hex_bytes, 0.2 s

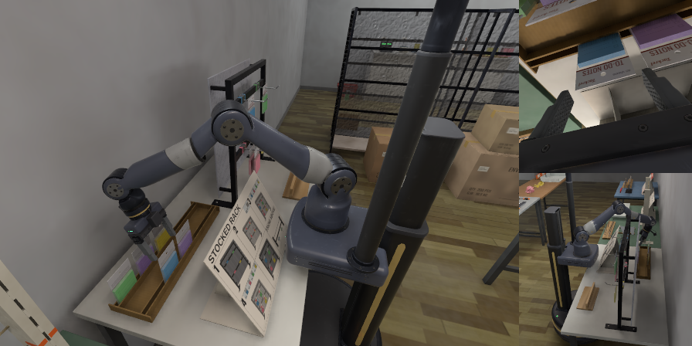R -287 596 535, 35 93 -9, 26 -1 97, 90. Base. Camera 749, 1 53 85, 100 -1 0

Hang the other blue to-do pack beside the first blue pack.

8357FD91B8008008002F3800800800
